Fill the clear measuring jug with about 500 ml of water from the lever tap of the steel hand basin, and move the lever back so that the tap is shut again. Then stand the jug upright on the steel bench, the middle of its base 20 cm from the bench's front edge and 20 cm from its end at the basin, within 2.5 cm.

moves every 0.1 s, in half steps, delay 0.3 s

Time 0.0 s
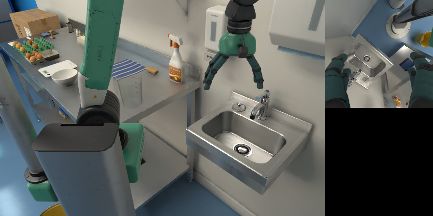C534 R543583406500600500400500505126t518426647i518574647m482574647r482426647e470502396

hold
R494504509500504500500
R480508521502510501500
R462514540502518499500
R447522558502526499500
R437528572502532499500
R431530579504536499500
R427530580504536499500
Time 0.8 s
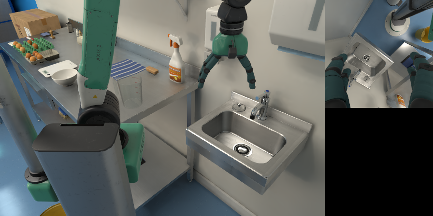C534 R534587415501600501402501520126t518426647i518574647m482574647r482426647e465501397

R425530579504536499500
R426532582504538499500
R426532582506538500500
R426532582506538500500
R426530582504538499500
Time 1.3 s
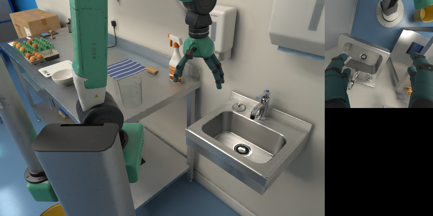C534 R518594434503600503412501548126t518426647i518574647m482574647r482426647e456499398

R426532584504538499500
R428532584504538499500
R426532584505538497500
R426532584503538497500
R426532584503538497500
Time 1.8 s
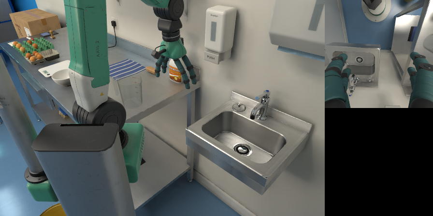C534 R499602455506600505433501574126t518426647i518574647m482574647r482426647e454500402

R428532584504538499500
R426532584504538499500
R426532584503538497500
R426532584503538497500
R426532584503538497500
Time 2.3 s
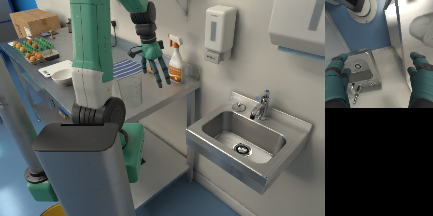C534 R480610476511599504461500592126t518426647i518574647m482574647r482426647e454502417

R426532584502538499500
R426532582501536498500
R432530577501534496500
R438528570501532496500
R450522555502526499500
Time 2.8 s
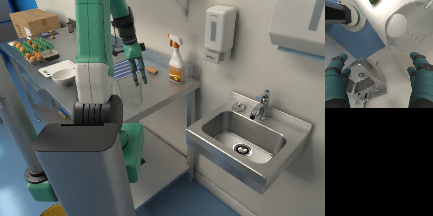C534 R461618498515599500493501600126t518426647i518574647m482574647r482426647e448510438

R464516540502518501500
R482508522502510501500
R492502508
hold
R500500500500500500500
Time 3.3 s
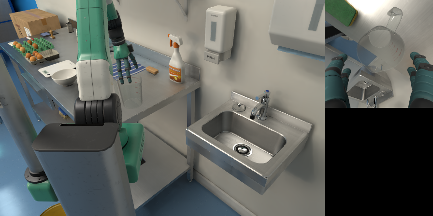C534 R449623511517598498513500599126t518426647i518574647m482574647r482426647e442518450

hold
R500504500
R501516498
R501530498500498500500
R498542499498496499500
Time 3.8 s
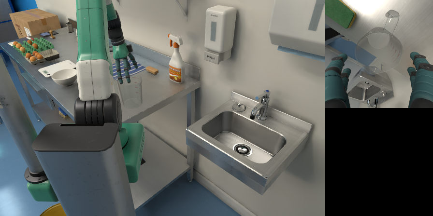C534 R449624511517598498513500599126t518426647i518574647m482574647r482426647e442518451

R498544501
R498538501500496500500
R498528499
R498516499
hold
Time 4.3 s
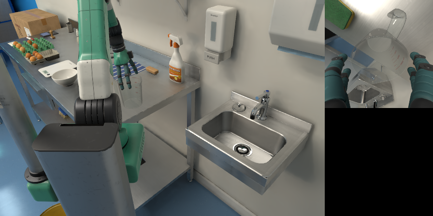C534 R449633511517598497511501599126t518426647i518574647m482574647r482426647e442522455

R500500500
hold
Rt500501500i500499500m500499500r500501500
Rt500512500i500488500m500488500r500512500
hold
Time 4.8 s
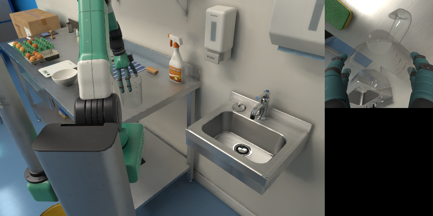C534 R449635511517598498510500599126t518426647i518574647m482574647r482426647e441522456

Rt500510499i500490499m500490499r500510499
Rt500506499i500505499m500490499r500509499
Rt500498500i500499500m500499500r500501500
Rt500510503i500475502m500477502r500522502
Rt500525503i500452498m500455499r500543499
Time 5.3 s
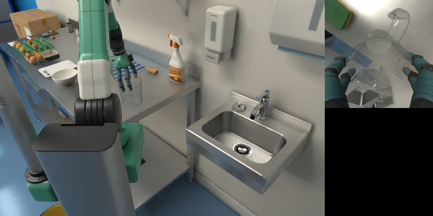C534 R449635511517598498510500599109t518439646i518564646m482562646r482439646e441522456

Rt500537501i500443493m500443493r500557493
R500488500t500536500r500557492
R500470500
R507446496500498500500i500444492
R522428489
R547434478500496500500
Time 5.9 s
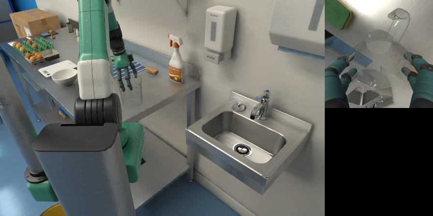C534 R449632511517598498510500599104t519440648i518560647m482560647r482441647e441521455

R576454463502494501500
R595478453500494500500
R603490449500494500500
R603496449500492500500
R603498449501492498500
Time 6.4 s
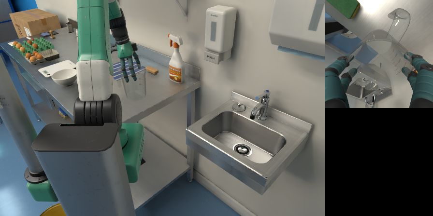C534 R463619504517599499506500600104t519440648i518560647m482560647r482441647e449513443

R603498447499492498500
R603498449498494499500
R603498449500494500500
R603500449501494498500
R603500449501492498500
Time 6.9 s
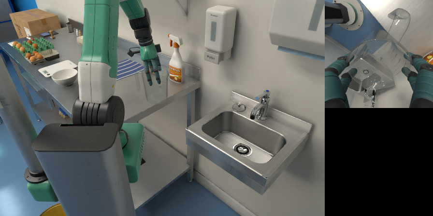C534 R489619491517599500500500600104t519440648i518560647m482560647r482441647e460510435

R603500449498492499500
R603500449498494499500
R603502449501494498500
R602502451501492498500
R603504449500492500500
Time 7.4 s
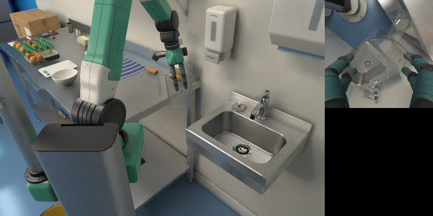C534 R513619479517599501494500600104t519440648i518560647m482560647r482441647e471510429

R605504450498494499500
R603504449499494498500
R603506449501492498500
R601506448500492500500
R603506449500494500500t499534500i501443492
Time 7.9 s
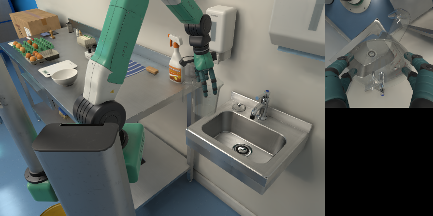C534 R540620466517599502488500599104t519440648i518560647m482560647r482441647e485513425

R603508449501494498500
R591522456501494498500
R570542465499494498500
R543550480
R519544491
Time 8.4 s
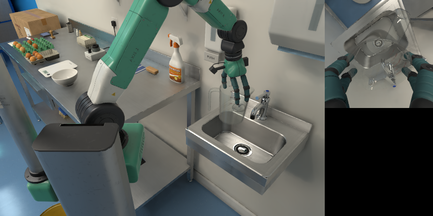C534 R568623451517599504481499598104t519440648i518560647m482560647r482441647e501521420

R505528497500500500500
hold
hold
hold
hold
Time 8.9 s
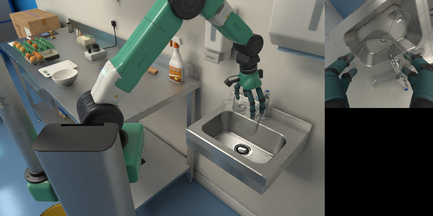C534 R574632449517598504479500598104t519440648i518560647m482560647r482441647e508527421

hold
R498518499
R498538499
R498564499
R498580499
R497594497
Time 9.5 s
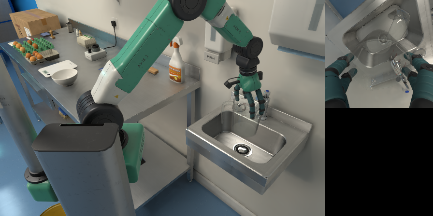C534 R574638449517598504479500598104t519440648i518560647m482560647r482441647e509528421

R497596497
R499598498
R499592502
R507572514
R517546527
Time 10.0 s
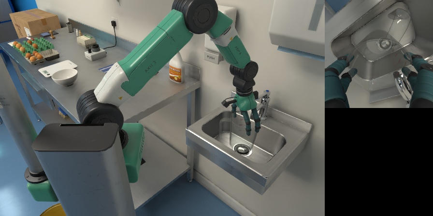C534 R574659448517599504479500598104t519440648i518560647m482560647r482441647e518540425

R527520538
R530506541
R522508533
R512516518i501442492m501443492r501555492
R505512505
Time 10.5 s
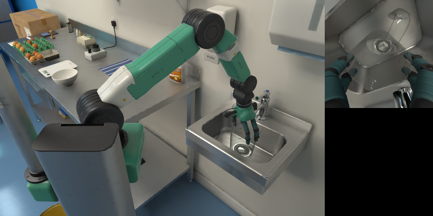C534 R578671455517598503479500598104t519440648i518560647m482560647r482441647e523552431

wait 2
R500504500t500525501i501455497m501456497r501543497
Rt500509502i500485502m500485502r500515502
Rt500499500i500501500m500501500r500499500
Rt500497500i500503500m500503500r500497500
Rt500496500i500504500m500504500r500495500
Rt500490500i500512500m500513500r500486500
Rt500488499i500510500m500511500r500488500
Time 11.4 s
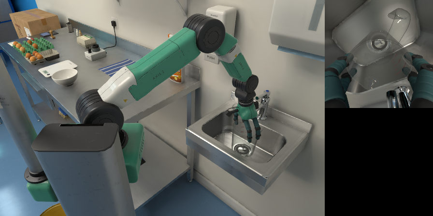C534 R580673457517598503479500598110t519437647i518563647m482563646r482439647e524555432

Rt500492499m500506500
Rt500498500r500499500
Rt500501500
R500496500
R498482499
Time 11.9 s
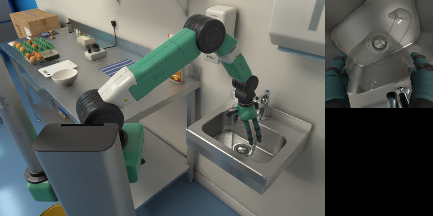C534 R580673457517598504479500598126t519425646i518575647m482574647r482425647e524555432

R496464499
R495446497502498499500
R492436492503496495500
R492442492502496494500
R491460494
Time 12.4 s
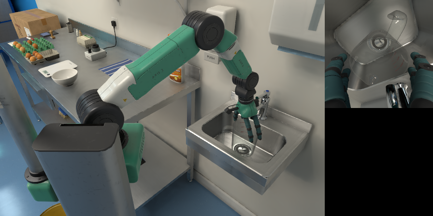C534 R579665457518598505478499598126t519426646i518575647m482574647r482426647e522550431

R497480497501498498500
hold
R501500498500500500500
hold
hold
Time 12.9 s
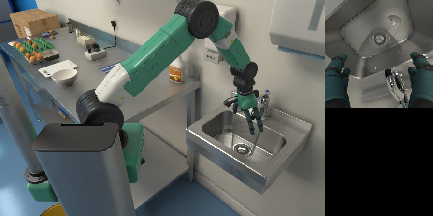C534 R578657456521598506476499597126t519426646i518575647m482574647r482426647e518542428

R499490502499494498500t500512500i500488500m500488500r500512500
R501478502499490498500
R501464502497482495500t500511499i500489499m500490499r500510499
R503456503498476493500t500507500i500490499m500490499r500510499
R505448503496472491500t500506500i500489500m500489500r500511500
R507446506496470491500t500505500i500488500m500488500r500512500
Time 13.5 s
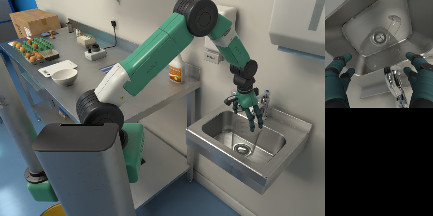C534 R578652456522597506467502594106t519439646i518561647m482561647r482439647e516539428

R517452515499468489500t500506500i500488500m500488500r500512500
R527466524499468489500t500507500i500488500m500488500r500511500
R537480533500472492500t500508500i500488500m500488500r500512500
R538492535500476494500t500509500i500488500m500488500r500512500
R532498527502482494500t500509500i500488500m500488500r500512500
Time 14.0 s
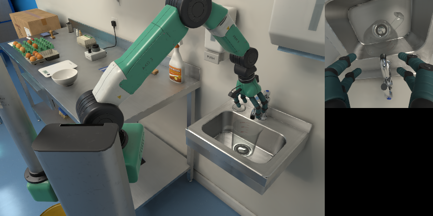C534 R583641460529595511443507582078t519449647i518543647m482543647r482457647e512533426

R520500518501488496500t500509500i500488500m500488500r500512500
R510500509t500511500i500488500m500488500r500512500
Rt500512500i500490500m500490500r500511500
Rt500512500i500495500m500495500r500506500
Rt500512500i500496500m500496500r500504500
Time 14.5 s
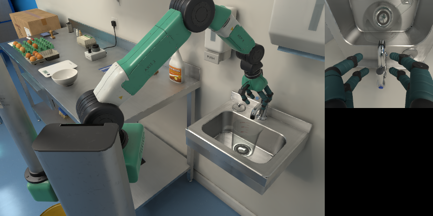C534 R589640465530594515434509575048t519463647i518527647m482527647r482473647e515537428

Rt500503499i500494498m500494498r500507498
Rt500513496i500478492m500478492r500522492
R505498495501496498500t500506499i500493498m500493498r500507498
R514496487498488493500t500514496i500485494m500485494r500515494
R525494478494478490500t500497502i500512504m500509503r500487504
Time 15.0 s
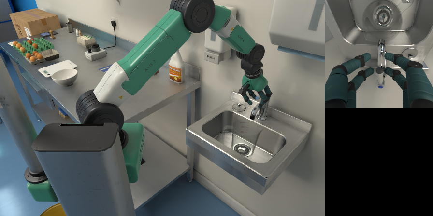C534 R589640465530594515434509575012t519481645i518509643m482512644r482491643e515537428

R534494474493472488500m500510503r500486504
R540494474491470487500m500511503r500485504
R543498478489470487500i500506502r500495501
R543498485489470487500r500500499
R544496489489468487500m500494499r500502500
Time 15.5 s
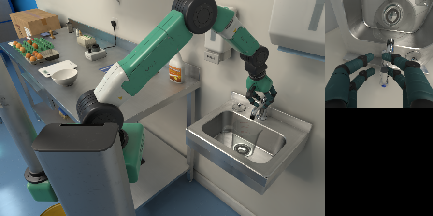C534 R595639461534592517423518561021t519481646i518518646m482526648r482480647e517538425

R543496495489470487500m500491498
R546496500490470485500m500489498r500501500
R544496506490470485500m500488497
R543496510489472487500m500488497
R538496514490474489500m500488497
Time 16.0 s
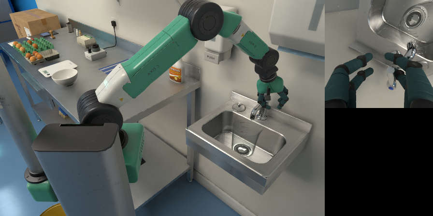C534 R607639458541589518412534532024t519480646i518520647m482527648r482480647e521543423

R529496514494480490500m500488497
R518496511498488493500m500489497
R509496506m500490497
hold
R501496502500500500500
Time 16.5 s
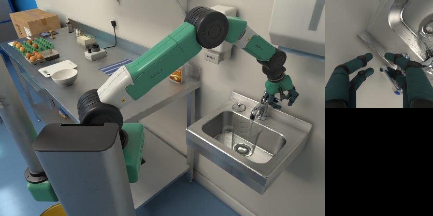C534 R614639460545587520411543513024t519480646i518520647m482521647r482480647e524548424

Rm500491497
hold
hold
Rm500491497
hold
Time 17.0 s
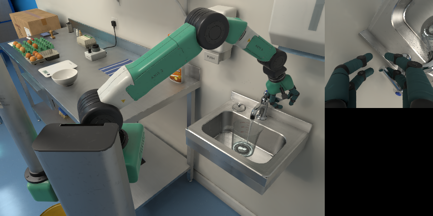C534 R614639461545587520411543512024t519480646i518520647m482520647r482480647e525548424

hold
Rm500490497
hold
hold
hold
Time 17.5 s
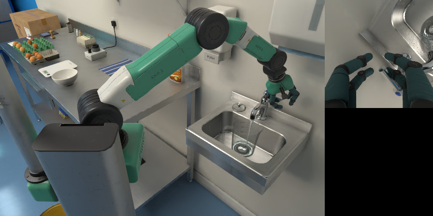C534 R614639461545587519411543512024t519480646i518520647m482520646r482480647e525548424

hold
hold
hold
hold
Rm500491498
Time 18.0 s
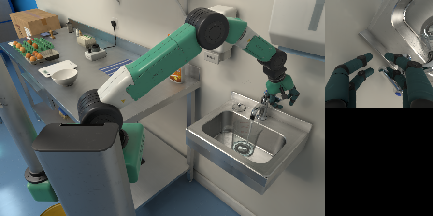C534 R614639461545587519411543512024t519480646i518520647m482520646r482480647e525548424

hold
hold
hold
Rm500492497
hold
